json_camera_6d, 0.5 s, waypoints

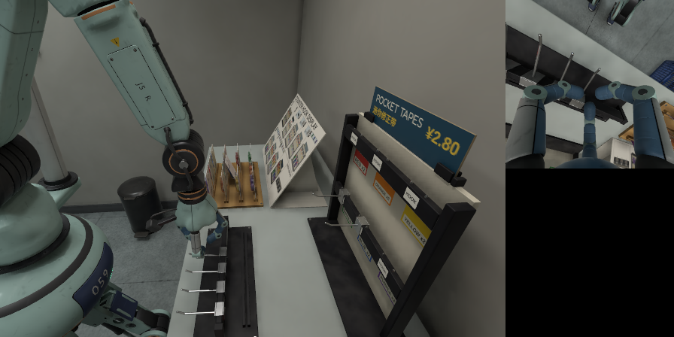R -119 184 582, 3 85 53, -5 -52 85, 20, tips 0 -18 133, 15 9 132, -16 9 133. Base. Camera 530, -2 -85 -53
{"arm": {"position": [-0.119, 0.184, 0.582], "rotation": [-0.998, 0.049, -0.025, -0.047, -0.524, 0.851], "gripper": 0.020, "thumb": [0.000, -0.018, 0.133], "index": [0.015, 0.009, 0.132], "middle": [-0.016, 0.009, 0.133]}, "base": [0.000, 0.000, 0.000]}

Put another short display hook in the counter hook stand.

{"arm": {"position": [-0.120, 0.217, 0.604], "rotation": [-0.998, 0.049, -0.025, -0.047, -0.524, 0.851], "gripper": 0.020, "thumb": [0.000, -0.018, 0.133], "index": [0.015, 0.009, 0.132], "middle": [-0.016, 0.010, 0.133]}, "base": [0.000, 0.000, 0.000]}
